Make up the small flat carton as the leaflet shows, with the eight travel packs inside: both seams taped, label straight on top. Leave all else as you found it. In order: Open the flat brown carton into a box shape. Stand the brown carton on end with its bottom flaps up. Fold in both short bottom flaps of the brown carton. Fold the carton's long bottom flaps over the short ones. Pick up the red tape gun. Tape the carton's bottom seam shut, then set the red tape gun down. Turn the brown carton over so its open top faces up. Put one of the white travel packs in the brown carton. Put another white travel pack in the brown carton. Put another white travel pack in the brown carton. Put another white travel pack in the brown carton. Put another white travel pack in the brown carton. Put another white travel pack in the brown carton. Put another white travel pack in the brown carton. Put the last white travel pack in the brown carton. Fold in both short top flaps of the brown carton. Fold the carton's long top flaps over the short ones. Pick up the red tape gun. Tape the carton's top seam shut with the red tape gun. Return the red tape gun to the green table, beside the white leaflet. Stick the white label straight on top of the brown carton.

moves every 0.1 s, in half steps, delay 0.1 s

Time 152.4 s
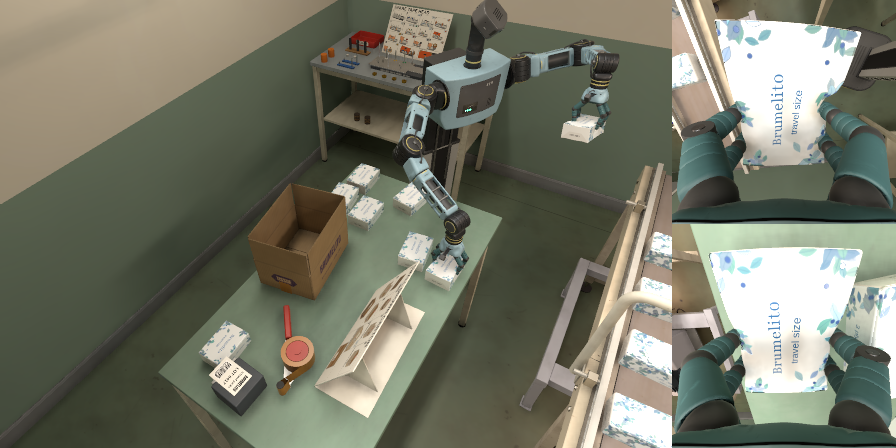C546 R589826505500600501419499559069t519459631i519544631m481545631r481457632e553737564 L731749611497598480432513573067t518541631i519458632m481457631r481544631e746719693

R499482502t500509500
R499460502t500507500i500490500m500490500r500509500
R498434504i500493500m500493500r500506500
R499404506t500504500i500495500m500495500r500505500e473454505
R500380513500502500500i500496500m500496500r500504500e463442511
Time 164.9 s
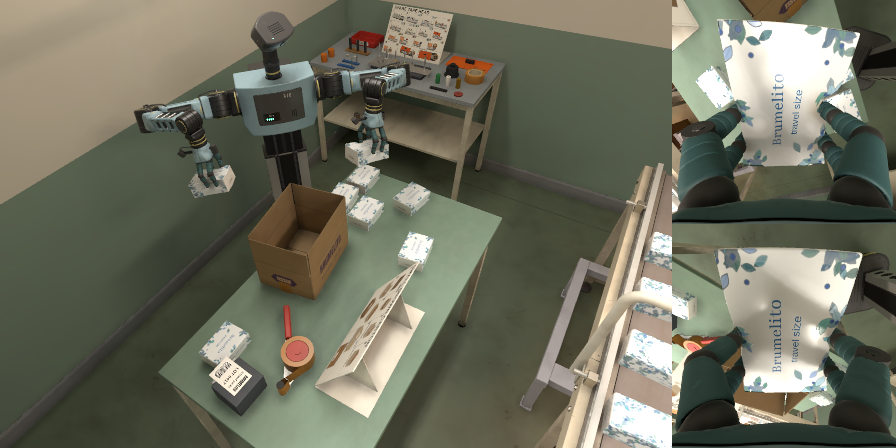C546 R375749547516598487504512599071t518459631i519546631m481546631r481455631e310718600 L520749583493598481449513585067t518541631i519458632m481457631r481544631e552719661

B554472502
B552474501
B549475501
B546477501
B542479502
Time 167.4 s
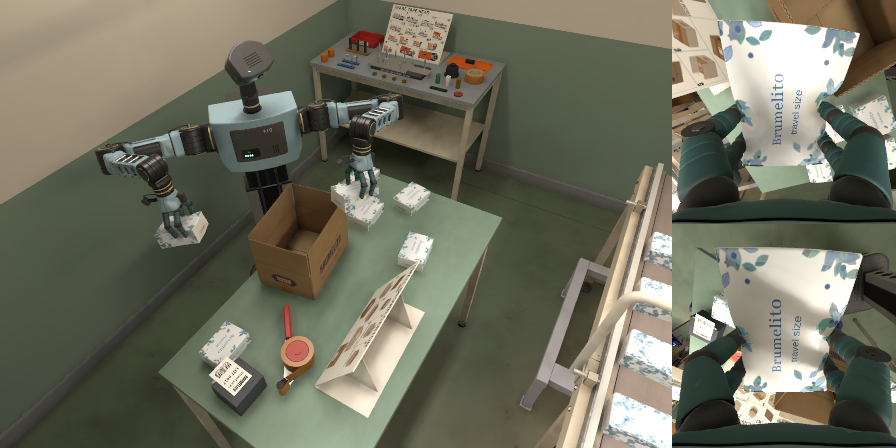C546 R362749494515598488505512599071t518459631i519546631m481546631r481455631e297718546 L507750530492598481450512586067t518541631i519458632m481457631r481544631e539719608

B481484480
B490492490
hold
hold
hold
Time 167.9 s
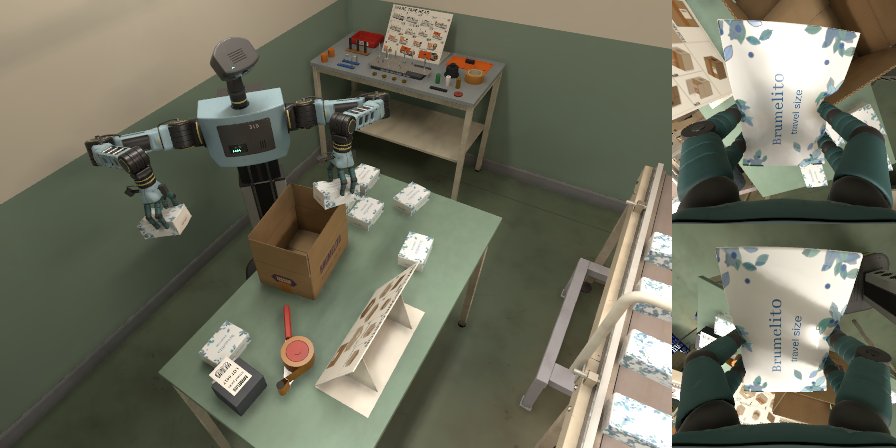C546 R349749502515598487509512599071t518459631i519546631m481546631r481455631e286718558 L495749531492598482453513588067t518541631i519458632m481457631r481544631e531719607

hold
hold
hold
hold
hold
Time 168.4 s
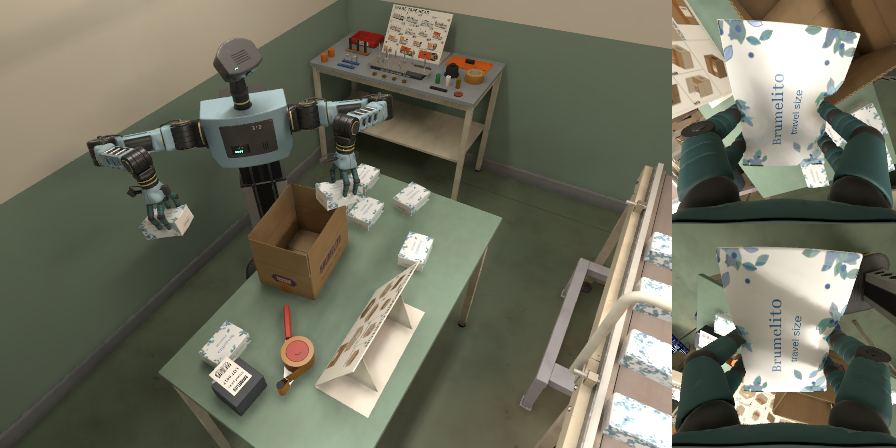C546 R348749503515598486509512599071t518459631i519546631m481546631r481455631e286718558 L494748532492598481454513588067t518541631i519458632m481457631r481544631e531719607

hold
hold
hold
hold
hold
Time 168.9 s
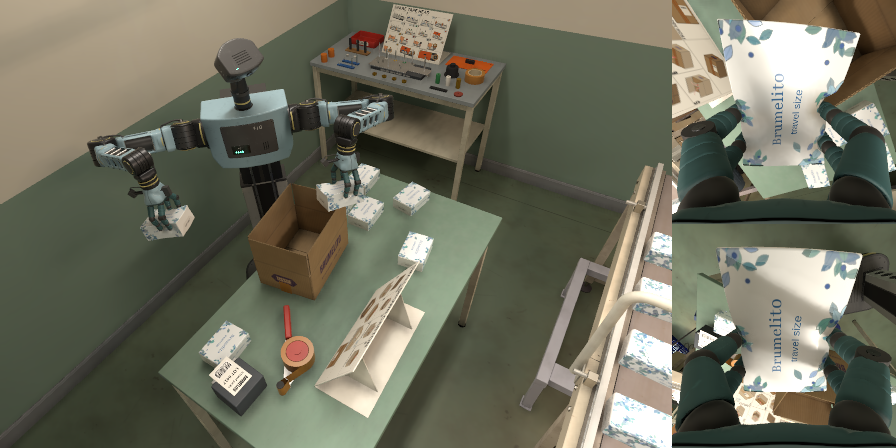C546 R349749502515598486509512599071t518459631i519546631m481546631r481455631e286718558 L495749531492598481454513588067t518541631i519458632m481457631r481544631e531719607

hold
hold
hold
hold
hold
hold
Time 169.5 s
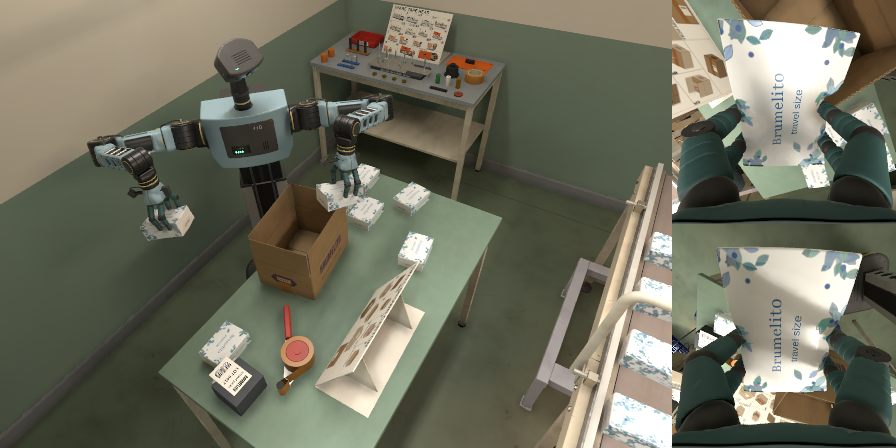C546 R349749502515598487509512599071t518459631i519546631m481546631r481455631e286718558 L495749531492598482454513588067t518541631i519458632m481457631r481544631e531719607

L474478489502486496500
L448464475504470495500
L420470463506458492500
L401490461506452492500
L391508460506452492500
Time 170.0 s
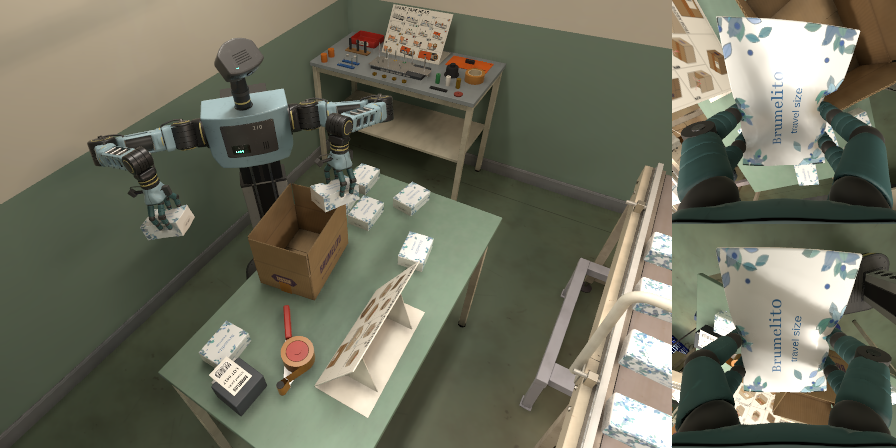C546 R349749502515598486509512599071t518459631i519546631m481546631r481455631e286718558 L488745527497599483441512580067t518541631i519458632m481457631r481544631e529714594

L388518461506452492500e446462387
L389524454506450492500e435464383
L392526447506450492500e421466384
L394528439506450492500
L400528436506454492500
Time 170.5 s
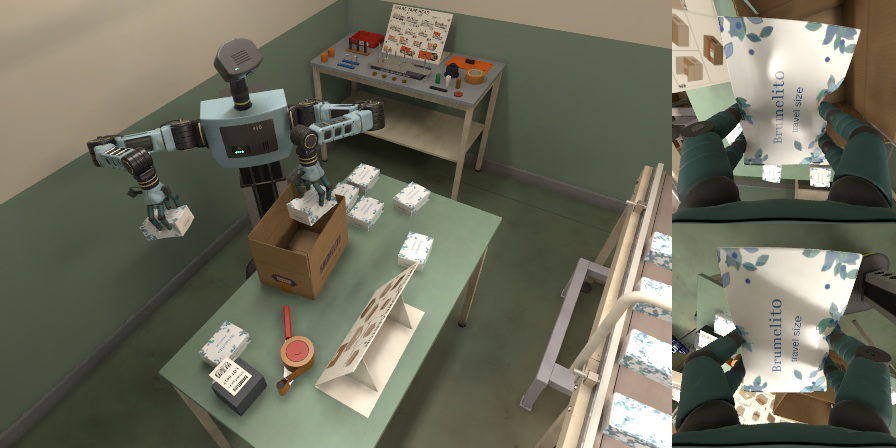C546 R349749502515598486509512599071t518459631i519546631m481546631r481455631e286718558 L466749518508599490418513556067t518541631i519458632m481457631r481544631e516708572

L428522451503466495500
hold
L484504492498492499500
L499500502
hold
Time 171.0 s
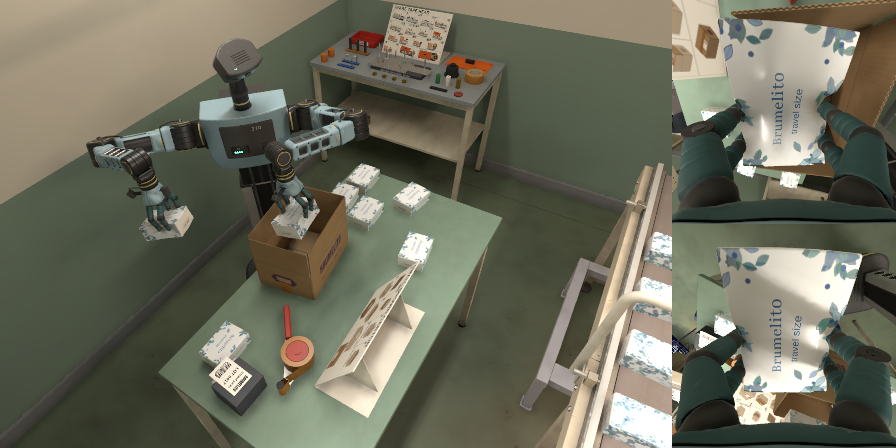C546 R349749502515598487509512599071t518459631i519546631m481546631r481455631e286718558 L455752510513599494410514541067t518541631i519458632m481457631r481544631e506706562

hold
hold
hold
hold
L504498502
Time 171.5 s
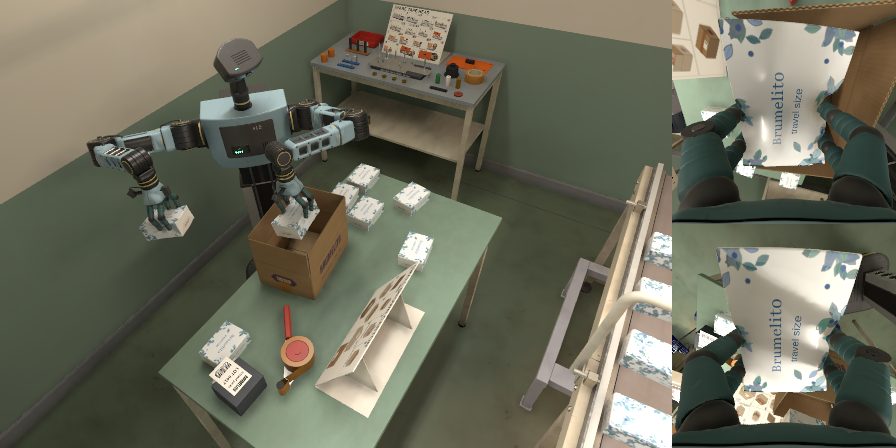C546 R349749502515598487509512599071t518459631i519546631m481546631r481455631e286718558 L455753510513599494410514541067t518541631i519458632m481457631r481544631e506706562

hold
hold
hold
hold
hold
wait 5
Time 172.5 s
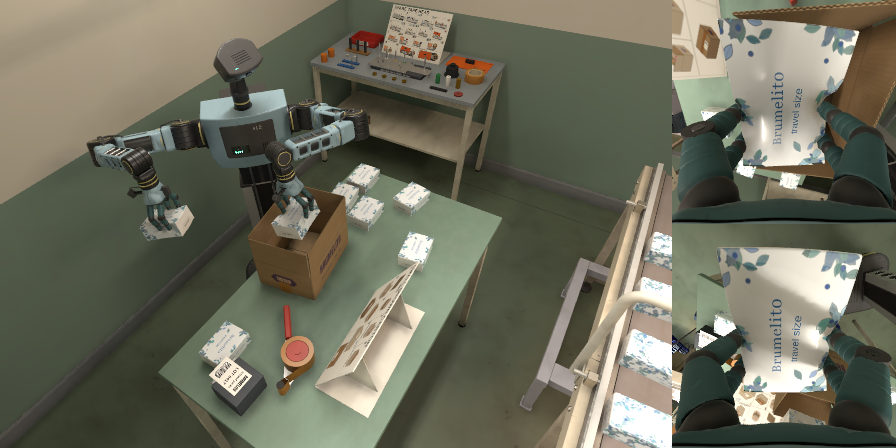C546 R349749502515598487509512599071t518459631i519546631m481546631r481455631e286718558 L455753510513599494410514541067t518541631i519458632m481457631r481544631e506707562

hold
hold
L503544499
L505590494
L507628490
L508644488
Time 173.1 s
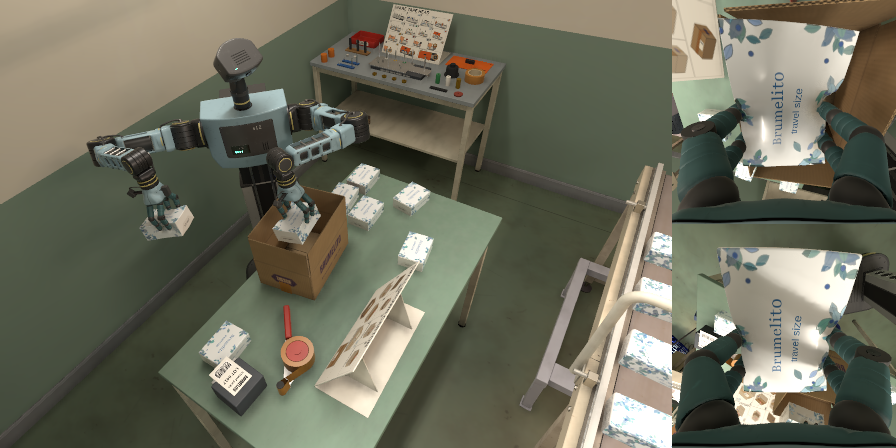C546 R349749502515598487509512599071t518459631i519546631m481546631r481455631e286718558 L456763509513599494410515541067t518541631i519458632m481457631r481544631e507711561

L508648488
L507648490e497558488
L507646490e493554488
L507642490
L509634491
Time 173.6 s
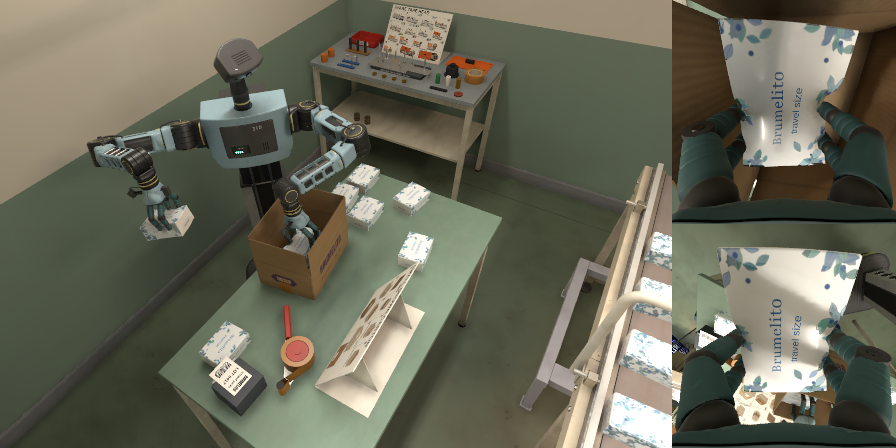C546 R349749502515598486509512599071t518459631i519546631m481546631r481455631e286719558 L457792506514599495410514541067t518541631i519458632m481457631r481544631e506722558

L509624491
L510614494
L509604495
L505592498
L504578500i500504500r500496500
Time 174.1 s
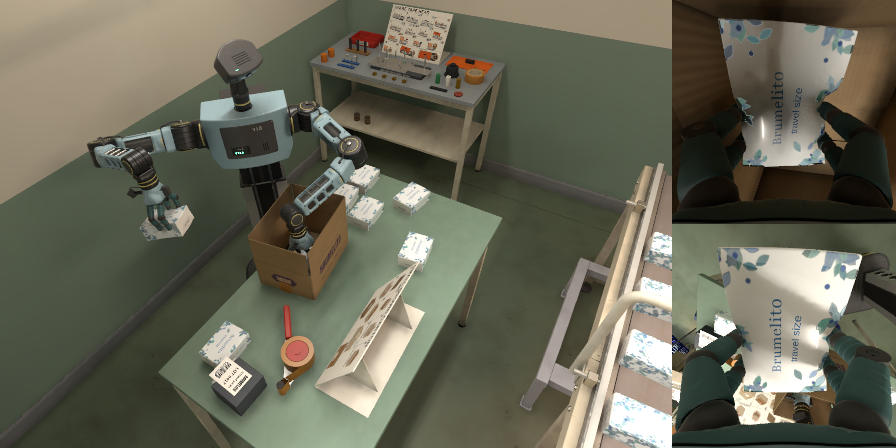C546 R349749502515598486509512599071t518459631i519546631m481546631r481455631e286719558 L458815504513599495410514541067t518541631i519458632m481457631r481544631e503733556

L501558503t500502501i500499501m500499501r500501501
L498536504t500512501i500489501m500490501r500510501
L496518505t500517500i500484500m500485500r500515500
L493504505t500516499i500485499m500486499r500514499
L493490505t500509499m500490499r500509499
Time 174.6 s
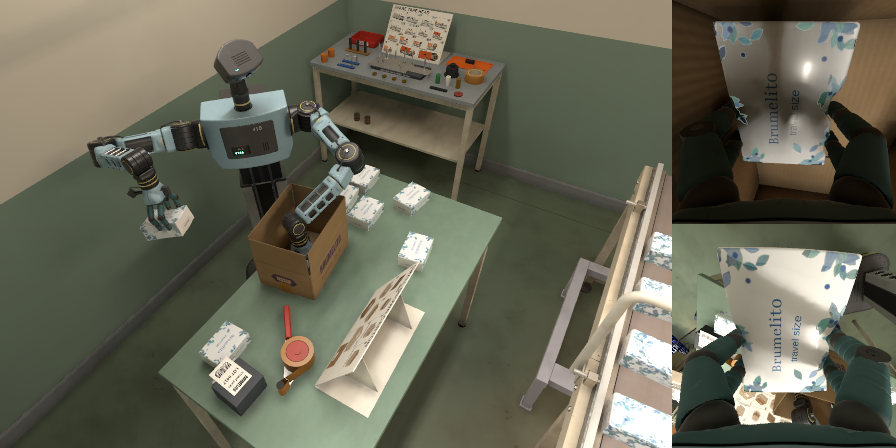C546 R349749502515598487509512599071t518459631i519546631m481546631r481455631e286719558 L458822504513599494410514541097t518557632i519444632m481444632r481557632e501737555

L492476507i500496499m500496499r500504499
L491452509
L492428512501500503500
L495400515502500505500
L497376521505500509500
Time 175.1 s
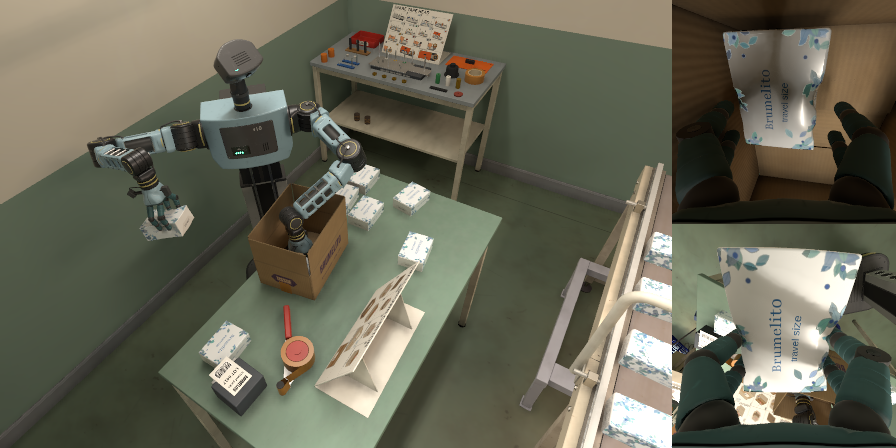C546 R349749502515598487509512599071t518459631i519546631m481546631r481455631e286719558 L456815505513599494410514541105t518561631i519440631m481440631r481560631e502734556

L499362524505500509500t500499500
L500354527506500510500
L500350527506500510500e523438522
L498350526506500510500e520438523
L500350527506500510500
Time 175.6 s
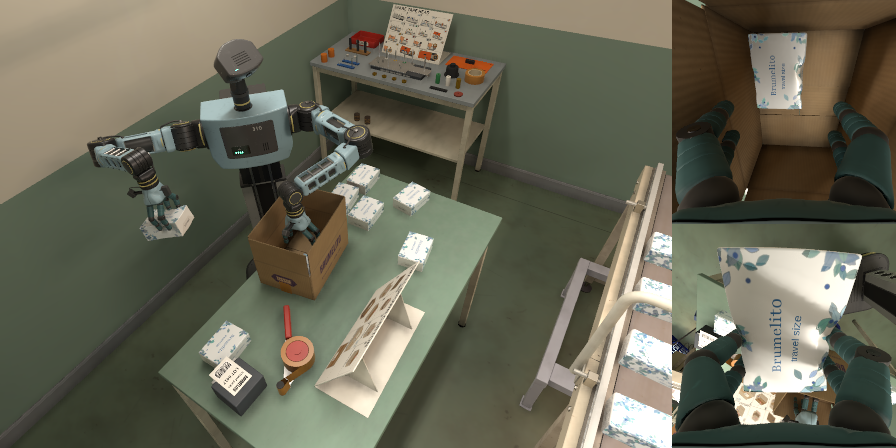C546 R349749502515598487509512599071t518459631i519546631m481546631r481455631e286719558 L455788509506600496409507541104t518560631i519440631m481440631r481561631e509723561

L505354527506500510500t500506500i500494500m500494500r500505500
L524364528t500508499i500492499m500492499r500508499
L551378527506500505500t500507499
L583402527
L610428525504502502500m500499500r500501500
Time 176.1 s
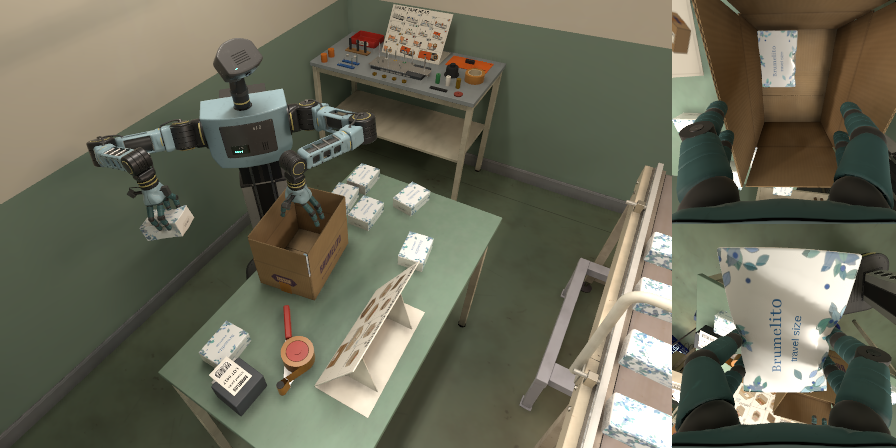C546 R349749502515598487509512599071t518459631i519546631m481546631r481455631e286718558 L461759514501600499409501541112t518568630i519432630m481432630r481568630e515712569

L631458519
L642482514
L649498509e542512569
L652508508
L652512508
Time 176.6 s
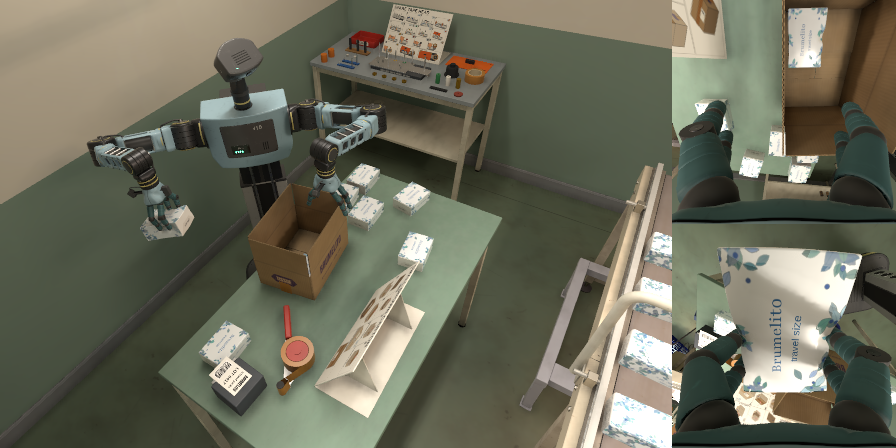C546 R349749502515598487509512599071t518459631i519546631m481546631r481455631e286718558 L488755516500600500409500542112t518568630i519432630m481432630r481568630e524714583

L649518509
L645532513
L639548517
L631568524
L625580528
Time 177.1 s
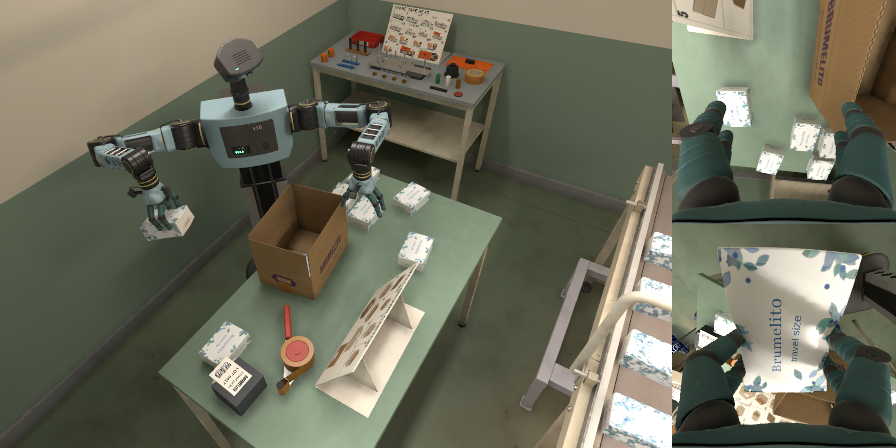C546 R349749502515598487509512599071t518459631i519546631m481546631r481455631e286718558 L515762518499600500409499542112t518568630i519432630m481432630r481568630e529719593

L621588530
L620592532
L618592531499502497500
L618594531
L618594531
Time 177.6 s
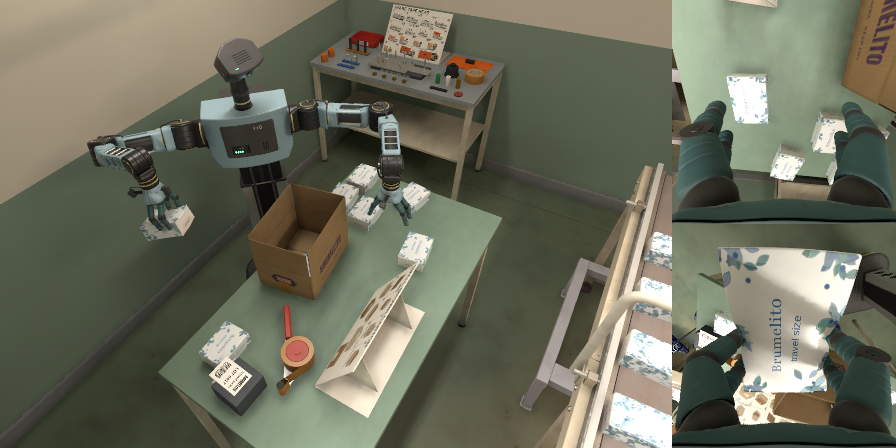C546 R349749502515598486509512599071t518459631i519546631m481546631r481455631e286718558 L538779523500600500410499543112t518568630i519432630m481432630r481568630e531724600

L618594531
L616594532e501516489
L608598530e496520476
L582610523e493524470
L555616516
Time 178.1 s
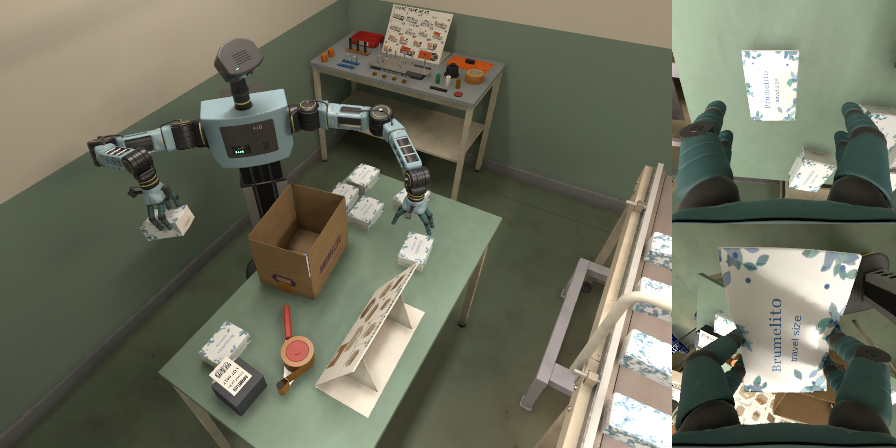C546 R349749502515598486509512599071t518459631i519546631m481546631r481455631e286718558 L558796528499600501410499543112t518568630i519432630m481432630r481568630e531727599

L528590511
L512554508
hold
hold
hold
